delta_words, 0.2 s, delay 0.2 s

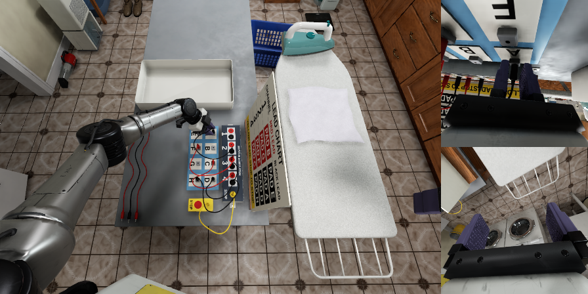R 417 373 19, 0 100 0, 96 0 -30, 94. L -49 804 393, 53 83 -14, 25 1 97, 21. Head 17 69. Camera 850, 0 93 36, 100 0 0

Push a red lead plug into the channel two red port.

R right 0 L left 29 up 63 away 8 tipaway 4 cw 3 tipleft 3 E501500
